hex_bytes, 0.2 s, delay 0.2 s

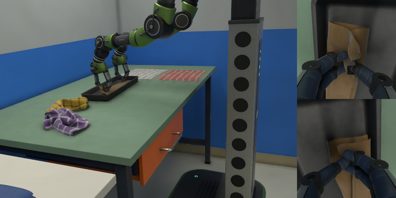R -168 365 1691, 17 98 -7, 91 -18 -37, 0, tips 0 -3 145, 12 3 148, -12 2 146. L -244 363 1459, 21 97 -8, -92 22 31, 0, tips 0 5 146, 12 -6 148, -12 -4 147. Base. Camera 1204, -1 28 96, 100 5 0

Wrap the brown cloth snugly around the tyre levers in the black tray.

8027D7804800800800FF58007A382780086382380085B81D7FC81C7FF7E97FB800FFF80086E83580079D82C800793827800800800
